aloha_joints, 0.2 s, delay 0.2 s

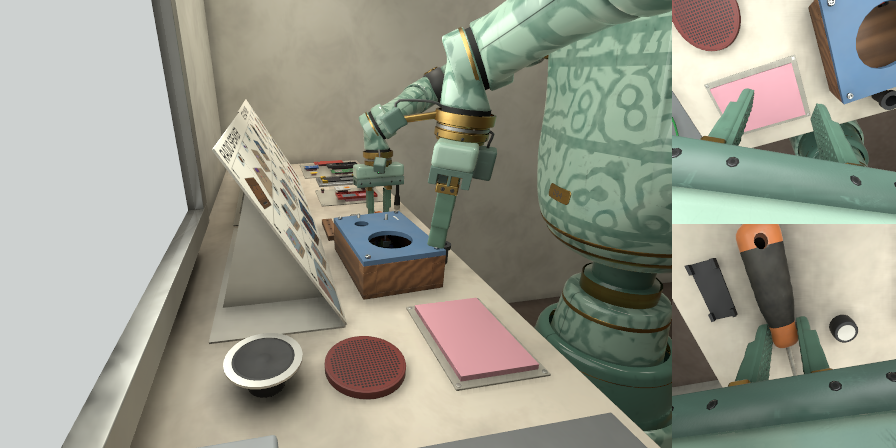R joints 62 52 -80 104 95 -90 -19, 428 -246 819, -2 8 -100, 99 14 -1, 26. L joints 104 42 -111 124 102 -83 85, 403 152 945, 11 -5 -99, -38 -93 0, 60. Torso joints 337. Base. Camera 556 629 1145, -3 -93 -37, -100 4 -3
[1.809, 0.735, -1.937, 2.168, 1.788, -1.451, 1.492, 0.55, 1.084, 0.905, -1.399, 1.819, 1.653, -1.564, -0.332, 0.24, 0.337, 0.000, 0.000, 0.000]

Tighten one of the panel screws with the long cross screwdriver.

[1.832, 0.799, -1.844, 2.261, 1.708, -1.400, 1.266, 0.55, 1.173, 0.956, -1.351, 1.905, 1.837, -1.623, -0.308, 0.00, 0.337, 0.000, 0.000, 0.000]
